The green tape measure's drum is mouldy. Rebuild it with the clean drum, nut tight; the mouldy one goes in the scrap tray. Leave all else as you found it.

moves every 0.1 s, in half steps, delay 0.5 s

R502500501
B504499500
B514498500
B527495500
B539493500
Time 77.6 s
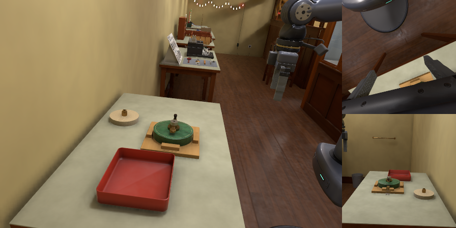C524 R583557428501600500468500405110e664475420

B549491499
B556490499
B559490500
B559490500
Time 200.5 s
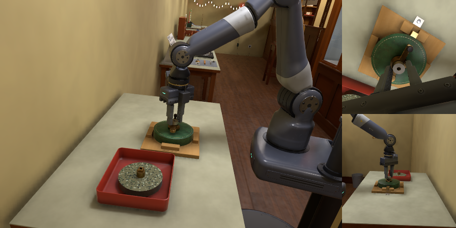C524 R509593440500600500573500568033e576483444

R502498501500500500467
hold
hold
hold
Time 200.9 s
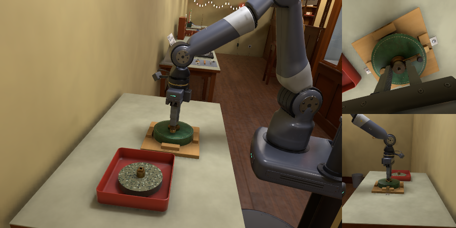C524 R509593440500600500527500596033e576483444

R502498501500504500500
R502498501500538500500
R502498501500582500500
R502498501500606500500
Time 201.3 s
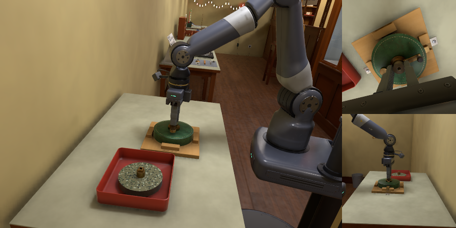C524 R509593440500600500527500596025e576483444

R502498501499608502500
R502498501499610502500
R502498501497610500500
R502498501497610500500
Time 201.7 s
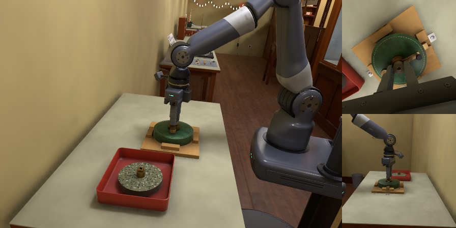C524 R509593440500600500547500588025e576483444

R502498501499610502500
R502498501500610500500
R502498501500610500500
R502498501499610502500
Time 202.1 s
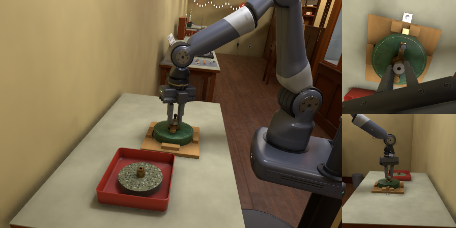C524 R509593440500600501597500525025e576483444

R502498501499610502500
R502498501500610500500
R502498501500610500500
R502498501499610502500
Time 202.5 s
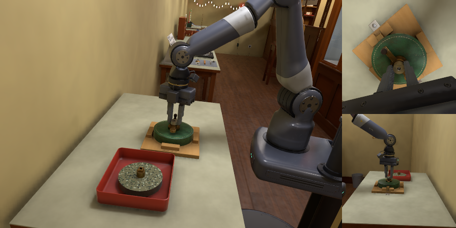C524 R509593440500600500584500445025e576483444

R502498501499610502500
R502498501497610500500
R502498501497610500500
R502498501499612502500
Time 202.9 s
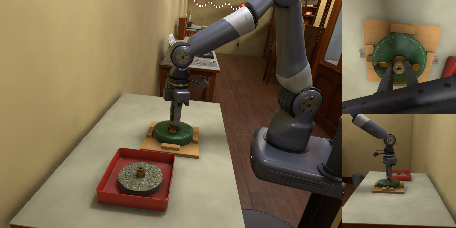C524 R509593440500600501515501401025e576483444

R502498501499610502500
R502498501499610502500
R502498501499610502500
R502498501499610502500
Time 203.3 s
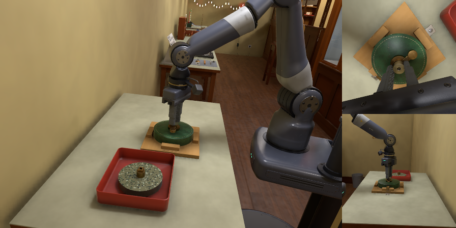C524 R509593440500600500437500423025e576483444

R502498501499612502500
R502498501499610502500
R502498501500606500500
R502498501500574500500
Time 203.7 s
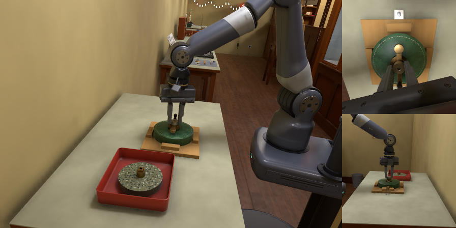C524 R509593440500600500400500495025e576483444

R502498501500530500500
hold
hold
R502498501500500500510
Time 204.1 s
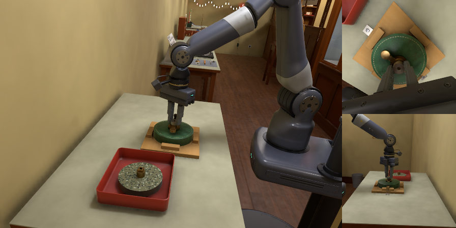C524 R509593440500600500429500570025e576483444

R502498501500500500508
hold
hold
R502500501500484500500
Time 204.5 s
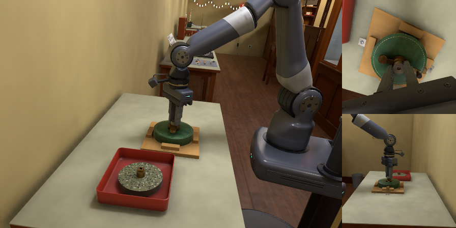C524 R509593440500600500447500585025e576483444

R502500501500442500500
R502500501500410500500
R502498501500398500500
R502498501500396500500
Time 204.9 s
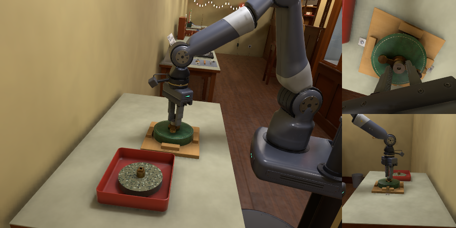C524 R509593440500600500447500585033e576483444

R502498501500396500500
R502498501500396500500
R502500501500396500500
R502500501500396500500
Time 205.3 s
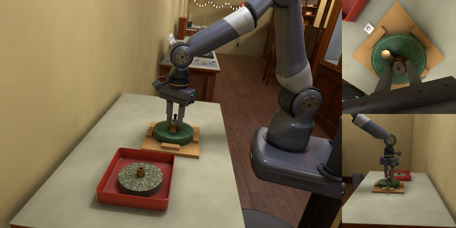C524 R509594440500600500414500551033e576484444

R502498501500396500500
R502498501500394500500
R502498501500396500500
R502500501500396500500
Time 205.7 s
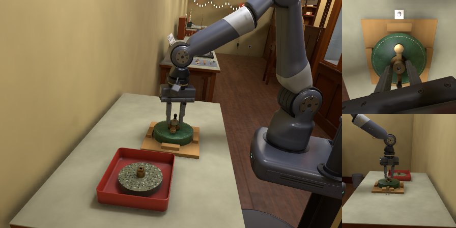C524 R509593440500600500403500474033e576483444

R502500501500396500500
R502498501500396500500
R502498501500396500500
R502498501502396501500
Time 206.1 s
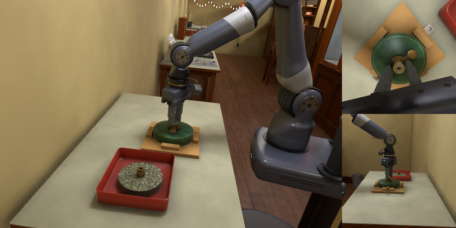C524 R509593440500600500450500413033e576483444

R502500501502396501500
R503500500500396500500
R502500501500396500500
R502498501500396500500
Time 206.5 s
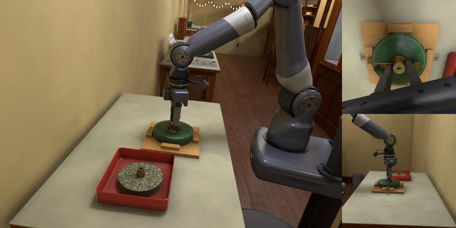C524 R509593440500600500527500404033e576483444

R502498501500396500500
R502498501502396501500
R502498501502396501500
R502498501500412500500
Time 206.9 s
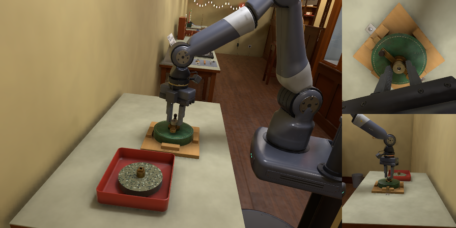C524 R509594440500600500587500451033e576483444

R502500501500454500500
R502500501500486500500
hold
R502498501500500500500
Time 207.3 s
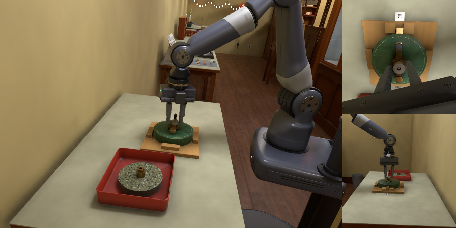C524 R509593440500600500596500528033e576483444

R502498501500500500467
hold
hold
hold
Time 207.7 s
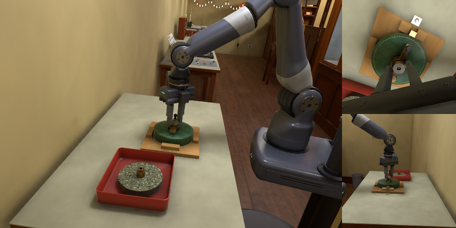C524 R509593440500600500583500556033e576483444

R502500501500516500500
R502500501500556500500
R502500501500588500500
R502500501500600500500
R502500501500604500500
